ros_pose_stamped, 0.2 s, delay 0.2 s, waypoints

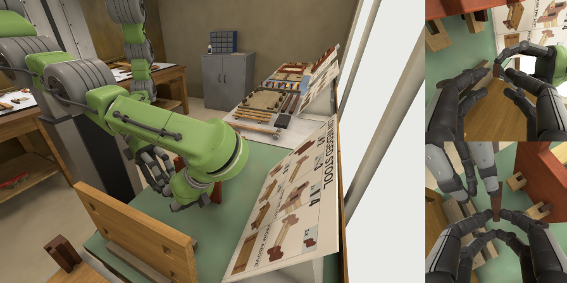R 531 -155 109, -51 16 -85, 46 88 -10, 7, tips 19 -11 146, 18 12 146, -18 5 145, -18 -5 145. L 473 -147 134, 81 -26 -53, 50 -16 85, 26, tips 18 21 146, 18 -21 146, -18 -21 147, -18 21 147. Base. Camera 774 -409 485, -43 74 -52, 88 48 -4
right_pose: {position: {x: 0.5313, y: -0.1552, z: 0.1092}, orientation: {x: -0.241, y: -0.930, z: -0.015, w: 0.276}}
right_gripper: {position: 0.0069}
right_thumb: {thumb_x: 0.0187, thumb_y: -0.0108, thumb_z: 0.1460}
right_index: {index_x: 0.0184, index_y: 0.0121, index_z: 0.1458}
right_middle: {middle_x: -0.0184, middle_y: 0.0048, middle_z: 0.1454}
right_ring: {ring_x: -0.0184, ring_y: -0.0055, ring_z: 0.1454}
left_pose: {position: {x: 0.4734, y: -0.1466, z: 0.1342}, orientation: {x: 0.707, y: 0.515, z: 0.285, w: 0.393}}
left_gripper: {position: 0.0257}
left_thumb: {thumb_x: 0.0184, thumb_y: 0.0206, thumb_z: 0.1461}
left_index: {index_x: 0.0184, index_y: -0.0212, index_z: 0.1464}
left_middle: {middle_x: -0.0184, middle_y: -0.0210, middle_z: 0.1465}
left_ring: {ring_x: -0.0184, ring_y: 0.0207, ring_z: 0.1467}
base: {forward: 0.0000, left: 0.0000, turn_left: 0.000}

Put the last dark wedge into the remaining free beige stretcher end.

right_pose: {position: {x: 0.5315, y: -0.1549, z: 0.1085}, orientation: {x: -0.235, y: -0.933, z: -0.016, w: 0.273}}
right_gripper: {position: 0.0006}
right_thumb: {thumb_x: 0.0187, thumb_y: 0.0054, thumb_z: 0.1382}
right_index: {index_x: 0.0184, index_y: -0.0114, index_z: 0.1338}
right_middle: {middle_x: -0.0184, middle_y: -0.0169, middle_z: 0.1328}
right_ring: {ring_x: -0.0184, ring_y: 0.0163, ring_z: 0.1328}
left_pose: {position: {x: 0.4740, y: -0.1467, z: 0.1339}, orientation: {x: 0.707, y: 0.515, z: 0.285, w: 0.393}}
left_gripper: {position: 0.0169}
left_thumb: {thumb_x: 0.0184, thumb_y: 0.0166, thumb_z: 0.1461}
left_index: {index_x: 0.0184, index_y: -0.0162, index_z: 0.1464}
left_middle: {middle_x: -0.0184, middle_y: -0.0160, middle_z: 0.1465}
left_ring: {ring_x: -0.0184, ring_y: 0.0157, ring_z: 0.1467}
base: {forward: -0.0007, left: 0.0009, turn_left: 0.000}
